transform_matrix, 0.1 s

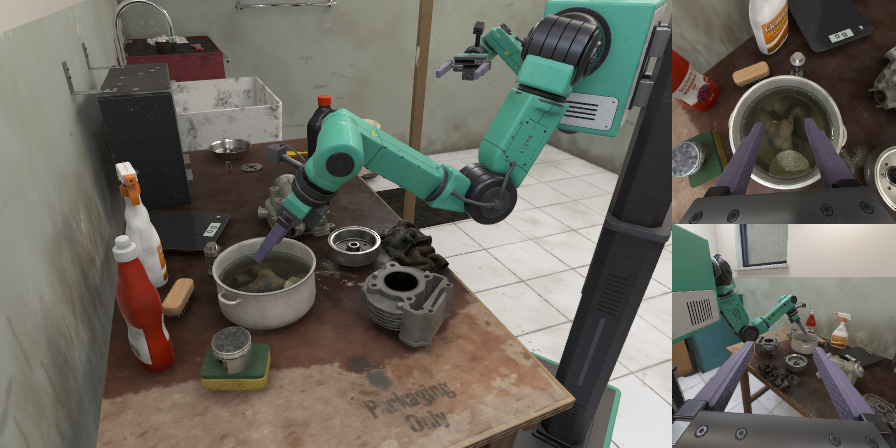R 344 -78 322, -13 99 -7, 99 13 -5, 80. L 401 543 124, 55 16 -82, 27 -96 -1, 55. Camera -88 1009 539, 52 -70 -49, -81 -59 -1
right matrix: 0.043 0.991 -0.129 0.344 0.076 0.126 0.989 -0.078 0.996 -0.052 -0.070 0.322; gripper: 0.080
left matrix: 0.791 0.265 0.551 0.401 0.213 -0.964 0.158 0.543 0.573 -0.008 -0.819 0.124; gripper: 0.055

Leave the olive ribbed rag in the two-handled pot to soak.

right matrix: 0.042 0.991 -0.129 0.344 0.076 0.125 0.989 -0.078 0.996 -0.051 -0.070 0.322
left matrix: 0.792 0.264 0.551 0.386 0.214 -0.965 0.154 0.540 0.572 -0.004 -0.820 0.164
